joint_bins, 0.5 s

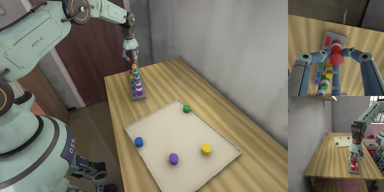R joints -44 63 50 -3 63 66, 478 478 107, 0 1 -100, 94 -35 -1, 26, tips 0 -21 146, 19 10 146, -17 10 145. Torso joints 310. Base. Camera 328 -394 551, 16 74 -66, 95 -30 -11

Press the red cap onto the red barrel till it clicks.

129 132 125 129 127 127 20 128 128 128 128 128 128 128 128 128 128 128 128 128
